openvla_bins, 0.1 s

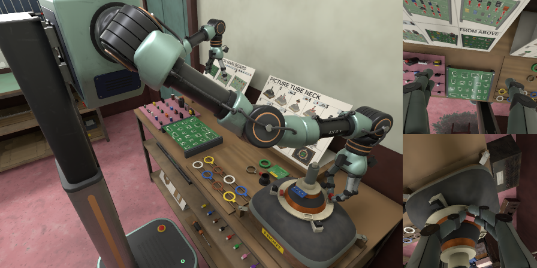R 401 180 701, -17 90 40, 22 43 -88, 8, tips 0 -15 146, 12 5 145, -12 15 146. L 80 -319 1247, 4 83 56, 58 44 -69, 126, tips 0 75 145, 12 -74 147, -12 -74 147. Base. Camera 760, -4 -83 -56

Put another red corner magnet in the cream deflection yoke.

128 129 128 128 128 128 0 128 128 128 128 128 128 128 128 128 128 128 128 128 128 128 255 128 128 128 128 128 128 128 128 128 128 128 128
